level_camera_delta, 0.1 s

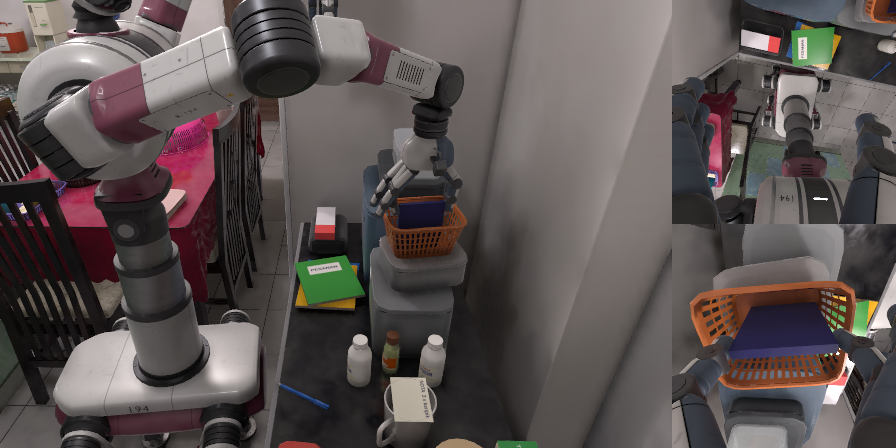R 167 433 790, 0 100 0, -99 0 -14, 85, tips 0 -53 145, 23 89 139, 0 50 147, -23 89 139. L -21 153 1043, 0 100 0, 11 0 -99, 126, tips 0 76 145, 23 -74 147, 0 -74 147, -23 -74 147. Camera 734, 0 52 86, 100 0 0

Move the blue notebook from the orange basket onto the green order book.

R500469500500500500485t500509500i500496503m500484499r500496503 L500500500
